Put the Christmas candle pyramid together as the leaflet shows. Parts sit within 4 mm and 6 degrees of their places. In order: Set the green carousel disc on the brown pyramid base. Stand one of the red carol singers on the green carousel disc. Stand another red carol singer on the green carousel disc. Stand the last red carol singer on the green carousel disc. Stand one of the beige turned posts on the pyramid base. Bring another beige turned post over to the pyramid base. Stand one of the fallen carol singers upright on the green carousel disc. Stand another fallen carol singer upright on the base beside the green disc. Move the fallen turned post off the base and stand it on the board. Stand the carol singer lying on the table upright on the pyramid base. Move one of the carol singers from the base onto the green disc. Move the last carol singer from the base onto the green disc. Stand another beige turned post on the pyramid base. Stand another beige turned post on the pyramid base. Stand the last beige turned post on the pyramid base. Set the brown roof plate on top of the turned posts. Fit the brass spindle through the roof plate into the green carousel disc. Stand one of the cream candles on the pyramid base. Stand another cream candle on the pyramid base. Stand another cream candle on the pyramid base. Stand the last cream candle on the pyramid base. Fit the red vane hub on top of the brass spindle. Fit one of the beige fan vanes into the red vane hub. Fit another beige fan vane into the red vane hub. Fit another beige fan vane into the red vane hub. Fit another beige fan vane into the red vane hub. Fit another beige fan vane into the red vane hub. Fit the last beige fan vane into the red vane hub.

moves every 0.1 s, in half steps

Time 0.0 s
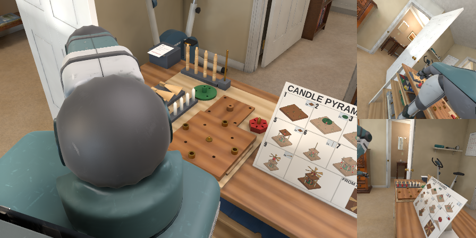C539 R458674381483588544478453586096t515488623i521606624m504606625e459578394

hold
B500500503
B501500510
B502500520
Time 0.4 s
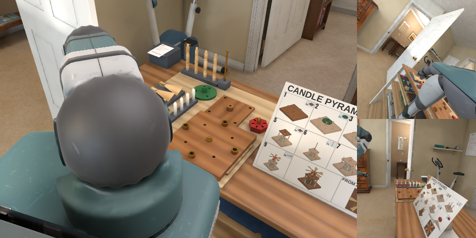C539 R457674381483588544477453585096t515488623i521606624m504606625e458578394

B504500531
B505500541
B506500550
B507500558
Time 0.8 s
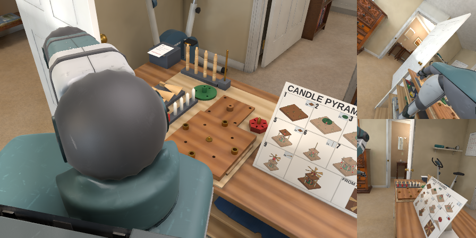C539 R448674380477588542467453582096t515488623i521606624m504606625e448578393

R499500498 B508500566
B508501572
B509501577
B509501581
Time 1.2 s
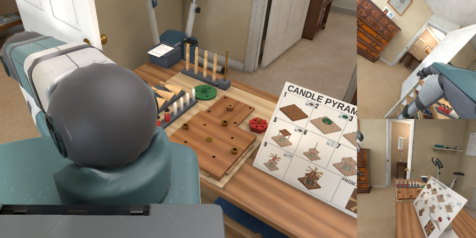C539 R433674375469588536450453573096t515488623i521606624m504606625e431578389

B510501583
B510501585
B510501585
B510501584
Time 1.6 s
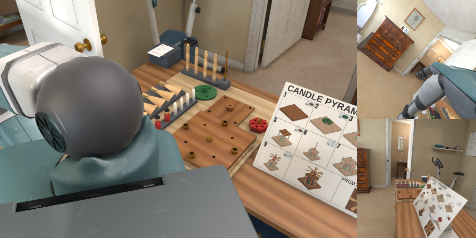C539 R417674366461588527434453559096t515488623i521606624m504606625e412578379

B510501581
B509501577
B508501572
B507501566
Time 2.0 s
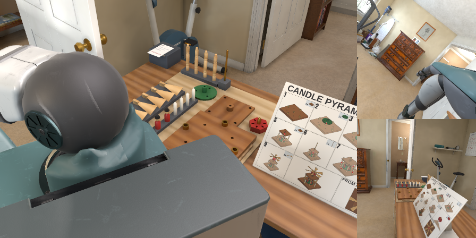C539 R405674355456588518423453543096t515488623i521606624m504606625e397578366

B507501559
B506501550
B505500541
B504500532
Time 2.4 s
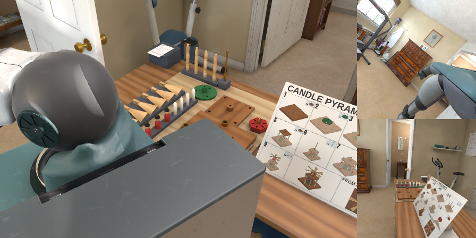C539 R399674347454588512418453532096t515488623i521606624m504606625e389578356

B502500522
B501500511
R500500502 B503500504
B511500503
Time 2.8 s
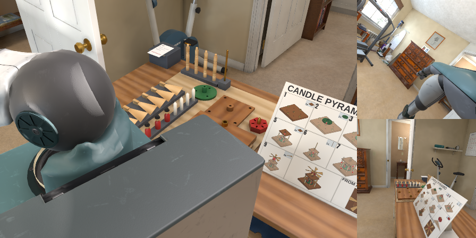C539 R397674345454588511417453529096t515488623i521606624m504606625e387578353

R500500502 B522500505
B533500508
B544501510
B552501513
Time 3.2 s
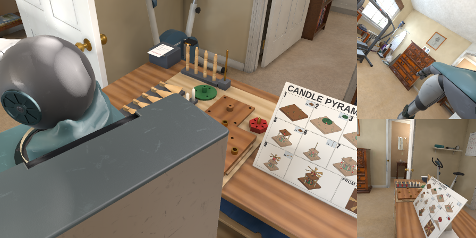C539 R387674354454588510416453527096t515488623i521606624m504606625e378578360

B560501514
B565501515
B569501517
B570501518
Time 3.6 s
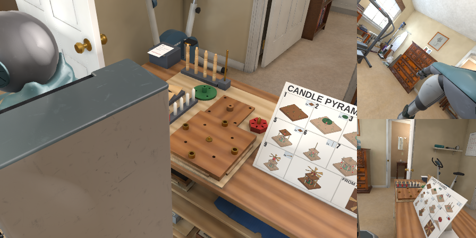C539 R369674372453588507415453523096t515488623i521606624m504606625e360578376

B570501518
B569501518
B565501516
B559501515
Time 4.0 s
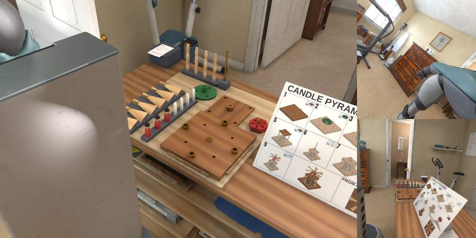C539 R349674389453588505414453519096t515488623i521606624m504606625e340578393

B551501513
B542501511
B532500508
B522500504
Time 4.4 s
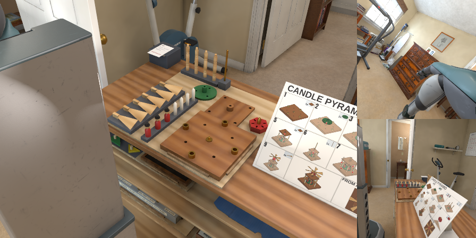C539 R337674398453588504413453516096t515488623i521606624m504606625e326578403

B511500502
B503500499
B500500492
B501500482
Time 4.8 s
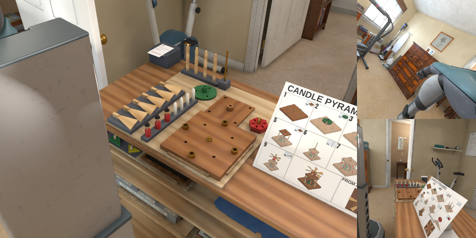C539 R336674400453588504414453518096t515488623i521606624m504606625e324578405

B503500472
R499500504 B504500463
B505500455
B505500447
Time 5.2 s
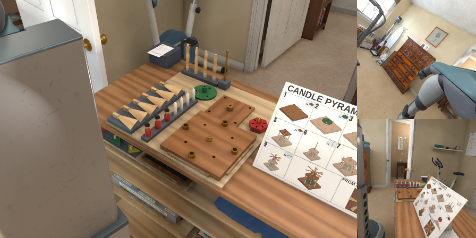C539 R338674410454588510416453527096t515488623i521606624m504606625e326577416

B506500440
B507500434
B508500429
B509500424
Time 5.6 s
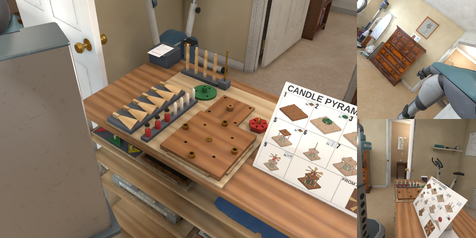C539 R342674427456588518423453543096t515488623i521606624m504606625e332577434

R502500502 B509500419
B509500415
B509499412
R500500500500500500500 B509499412
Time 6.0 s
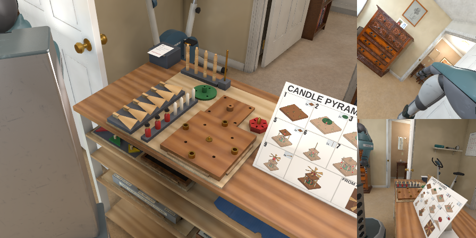C539 R353674447462588528435453560096t515488623i521606624m504606625e344578456

B509499412
B509499413
B510499414
B509499417
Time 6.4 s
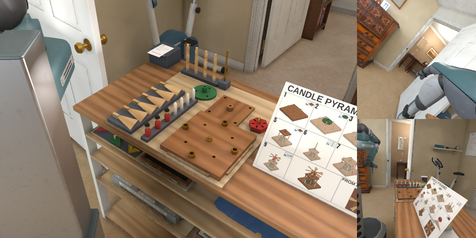C539 R368674464470588537452453574096t515488623i521606624m504606625e362577474

B509500420
B508500424
B508500430
B507500436
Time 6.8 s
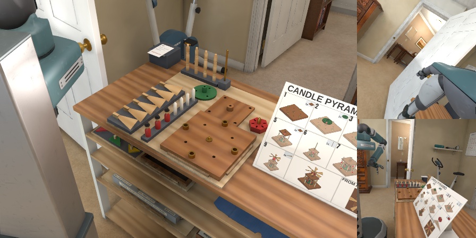C539 R385674475479588542469453582096t515488623i521606624m504606625e381577487

B506500443
B505500450
B505500458
B504500466
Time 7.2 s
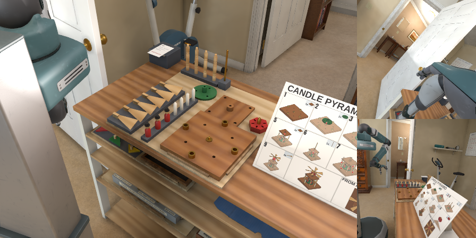C539 R396674480485588545480453586096t515488623i521606624m504606625e396577492

B503500475
R499500499 B502500484
hold
hold
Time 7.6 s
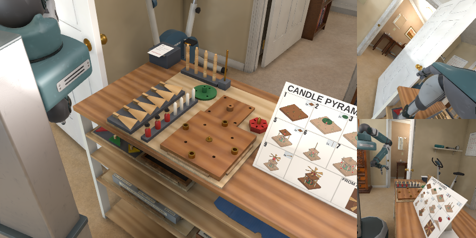C539 R400674481486588545484453587096t515488623i521606624m504606625e401578494

R500500500500500500500
hold
hold
R500498500 B500500500
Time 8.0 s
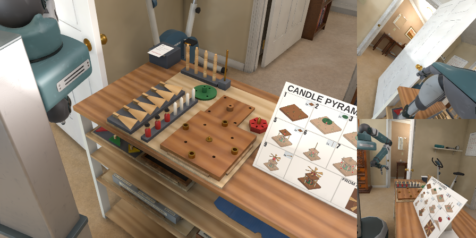C539 R400674481486588545484453587096t515488623i521606624m504606625e401578494

Re500500503
Re499500504
R500502503e499502504
Re500500503
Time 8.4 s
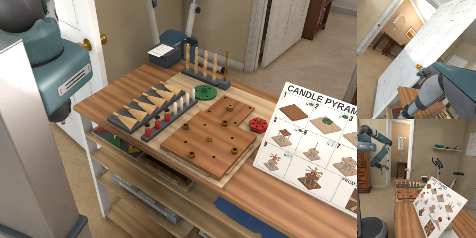C539 R399674481486588545484453587096t515488623i521606624m504606625e401578494

Re500500503
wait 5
Ri501500500
Ri502500500m501500500
Rm502500500
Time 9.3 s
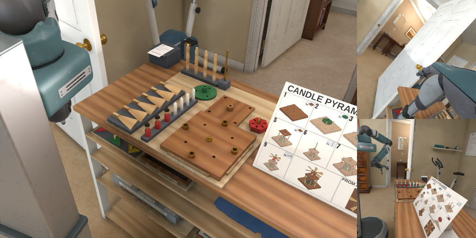C539 R400674481486588545484453587096t515488623i523605624m505606625e401578495

Rm502500500
hold
Ri501500500
hold
Rt500501500i501499500m500499500
R509498505499504499500t500511501i500485501m500488500
R522496515497508497500t500512501i500485501
R543490533496518496500t500515501i500487500m500488500
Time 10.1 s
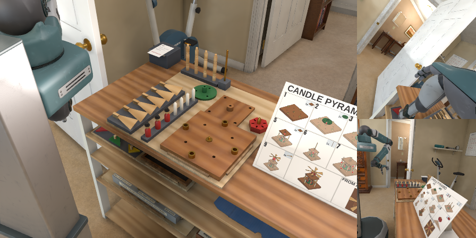C539 R401674483488589545486454588083t515497624i524593626m506597625e403576495

R568486550494526495500t500513500i500489500m500488500
R587482563493532493500t500513500i500488500m500488500
R595482568491532492500t500512500i500488500m500488500
R600482566490530493500t500512500i500490500m500488500
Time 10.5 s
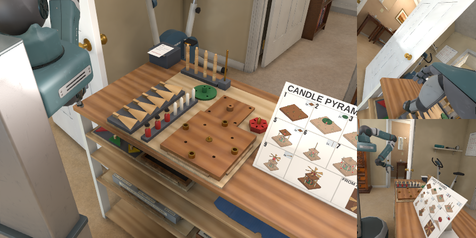C539 R418671494501591541502459591054t515512624i524579625m506583625e421562498

R601482565490528493500t500509500i500495500m500490500
R605482561490526493500t500502500i500496500m500495500
R606484556489524495500t500502500m500497500
R609484553489522495500i500497500
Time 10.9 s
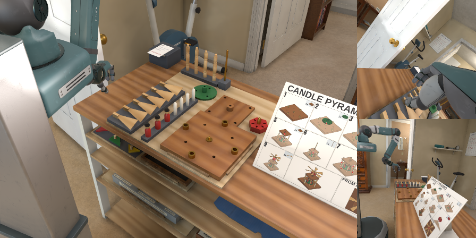C539 R439667507511594533517465592040t515519625i524573625m506574625e439546494

R609486551487520496500t500507499i500496499m500496499
R610486549487518496500t500502500i500499500m500498500
R612486548487518496500i500502500m501500500
R615488545489516498500t500498500
